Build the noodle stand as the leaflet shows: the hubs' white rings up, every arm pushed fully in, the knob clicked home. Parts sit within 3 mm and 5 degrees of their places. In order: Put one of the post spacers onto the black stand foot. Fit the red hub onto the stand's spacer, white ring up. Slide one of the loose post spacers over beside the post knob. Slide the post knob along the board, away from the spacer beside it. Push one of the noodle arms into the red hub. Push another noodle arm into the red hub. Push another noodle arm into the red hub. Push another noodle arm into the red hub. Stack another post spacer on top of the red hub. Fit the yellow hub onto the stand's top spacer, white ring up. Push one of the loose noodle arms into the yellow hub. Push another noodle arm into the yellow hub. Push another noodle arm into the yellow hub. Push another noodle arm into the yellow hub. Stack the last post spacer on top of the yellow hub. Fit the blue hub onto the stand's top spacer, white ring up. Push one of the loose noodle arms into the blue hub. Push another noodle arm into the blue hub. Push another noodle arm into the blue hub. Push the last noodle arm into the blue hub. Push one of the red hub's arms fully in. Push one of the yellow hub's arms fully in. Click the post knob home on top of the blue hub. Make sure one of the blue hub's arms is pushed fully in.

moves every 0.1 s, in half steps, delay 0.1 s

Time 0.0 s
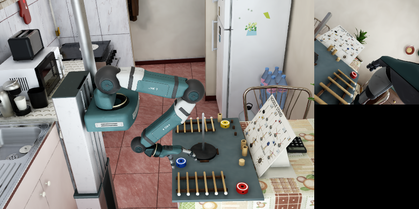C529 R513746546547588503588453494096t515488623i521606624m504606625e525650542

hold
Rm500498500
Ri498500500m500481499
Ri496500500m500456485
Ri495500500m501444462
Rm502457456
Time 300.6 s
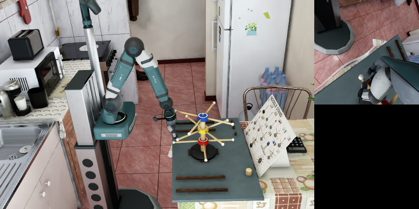C529 R507769620526576440500562578011t517529606i518565608m506543574e462630631

hold
hold
R507506495
R512514490500502500500
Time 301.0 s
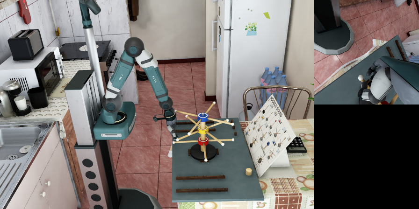C529 R506770621526576440500562578011t517529606i518565608m506543574e462630631

R514516489500504500500
R514514489500504500500
R508508493
hold
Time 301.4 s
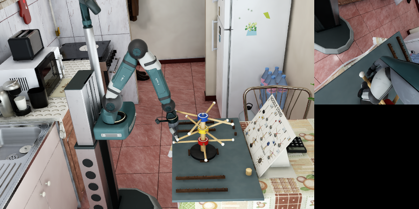C529 R509772619525576440502562578011t517529606i518565608m506543574e466632630

R500500500
Rt500505500i500495500
hold
Ri500495500
Ri501495500
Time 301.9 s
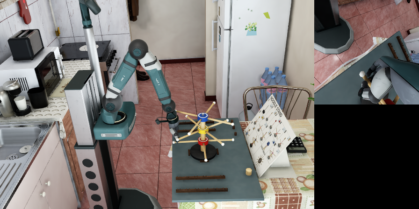C529 R509773618525576439502562578006t517532607i518562608m506543574e467632630

Rt500501500i500495500
Rt501501500i501495500
Rt500503500i500495500
Rt500499500i500499500
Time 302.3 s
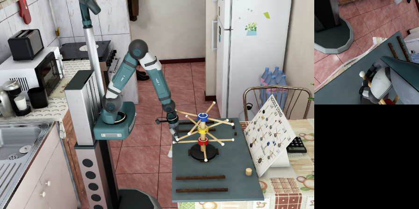C529 R509773618525576439502562578002t517534607i518557608m506543574e467632630

Rt500501498i500498498m500500499
Rt501503497i501496497m500500497
Rt501506497i501495497
Rt501505498m500500497
Rt500505498i501494497m500500497
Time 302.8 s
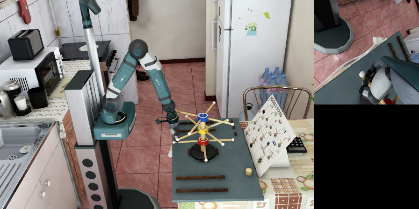C529 R509773618525576439502562578000t518535606i519555608m506543572e467632630

Rm500500497
Rt500505498m500500497
Rm500500497
hold
